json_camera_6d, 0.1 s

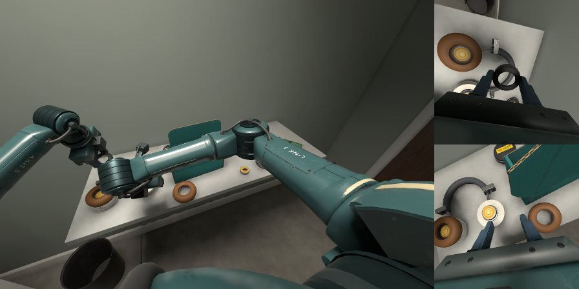R -220 129 503, -10 31 95, 99 -10 13, 56. L -407 51 536, -13 52 84, -25 -84 48, 55. Base. Head -23 38. Camera 498, 0 -79 -61
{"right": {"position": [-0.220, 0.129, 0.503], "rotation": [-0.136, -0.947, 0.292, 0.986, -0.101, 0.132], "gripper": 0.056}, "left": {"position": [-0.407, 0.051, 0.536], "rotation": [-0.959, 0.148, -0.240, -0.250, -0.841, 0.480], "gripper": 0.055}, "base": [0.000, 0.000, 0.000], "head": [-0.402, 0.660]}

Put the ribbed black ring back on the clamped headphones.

{"right": {"position": [-0.167, 0.125, 0.509], "rotation": [-0.138, -0.941, 0.310, 0.987, -0.104, 0.126], "gripper": 0.056}, "left": {"position": [-0.361, 0.071, 0.536], "rotation": [-0.939, 0.198, -0.282, -0.329, -0.757, 0.564], "gripper": 0.046}, "base": [0.000, 0.000, 0.000], "head": [-0.402, 0.660]}
